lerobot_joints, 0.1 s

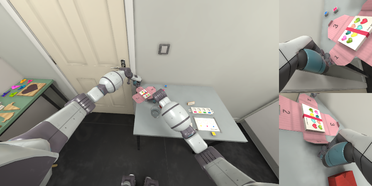R joints 30 19 -37 98 2 -80 30, 659 -96 798, -4 -19 -98, 100 8 -6, 0, tips 47 79 127, 30 54 80, 7 50 80. L joints 58 23 -51 58 65 -52 -49, 857 129 822, 18 12 -98, -46 89 2, 0, tips 47 -78 128, 30 -53 79, 8 -50 80. Torso joints 561. Base. Camera 115 9 1539, 66 8 -75, 12 -99 0
{"right_j1.pos": 30.1, "right_j2.pos": 19.0, "right_j3.pos": -37.4, "right_j4.pos": 98.0, "right_j5.pos": 2.1, "right_j6.pos": -79.8, "right_j7.pos": 29.9, "right_grip.pos": 0, "right_thumb_x.pos": 47.0, "right_thumb_y.pos": 78.7, "right_thumb_z.pos": 126.7, "right_index_x.pos": 29.6, "right_index_y.pos": 53.6, "right_index_z.pos": 79.5, "right_middle_x.pos": 7.4, "right_middle_y.pos": 49.8, "right_middle_z.pos": 79.8, "left_j1.pos": 58.4, "left_j2.pos": 22.6, "left_j3.pos": -51.0, "left_j4.pos": 58.3, "left_j5.pos": 65.3, "left_j6.pos": -51.8, "left_j7.pos": -49.0, "left_grip.pos": 0, "left_thumb_x.pos": 47.1, "left_thumb_y.pos": -78.2, "left_thumb_z.pos": 127.6, "left_index_x.pos": 29.6, "left_index_y.pos": -52.9, "left_index_z.pos": 79.4, "left_middle_x.pos": 7.5, "left_middle_y.pos": -49.9, "left_middle_z.pos": 80.4, "t1.pos": 561.1, "forward.pos": 0.0, "left.pos": 0.0, "turn_left.pos": 0.0}

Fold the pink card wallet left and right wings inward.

{"right_j1.pos": 30.1, "right_j2.pos": 19.0, "right_j3.pos": -37.4, "right_j4.pos": 98.0, "right_j5.pos": 2.1, "right_j6.pos": -79.8, "right_j7.pos": 29.9, "right_grip.pos": 0, "right_thumb_x.pos": 47.0, "right_thumb_y.pos": 79.6, "right_thumb_z.pos": 125.7, "right_index_x.pos": 30.0, "right_index_y.pos": 52.4, "right_index_z.pos": 79.5, "right_middle_x.pos": 7.4, "right_middle_y.pos": 49.8, "right_middle_z.pos": 79.7, "left_j1.pos": 59.2, "left_j2.pos": 21.6, "left_j3.pos": -50.5, "left_j4.pos": 54.6, "left_j5.pos": 66.8, "left_j6.pos": -51.4, "left_j7.pos": -52.3, "left_grip.pos": 0, "left_thumb_x.pos": 45.9, "left_thumb_y.pos": -80.4, "left_thumb_z.pos": 126.4, "left_index_x.pos": 29.6, "left_index_y.pos": -52.2, "left_index_z.pos": 79.3, "left_middle_x.pos": 7.5, "left_middle_y.pos": -49.8, "left_middle_z.pos": 80.4, "t1.pos": 561.0, "forward.pos": 0.0, "left.pos": 0.0, "turn_left.pos": 0.0}
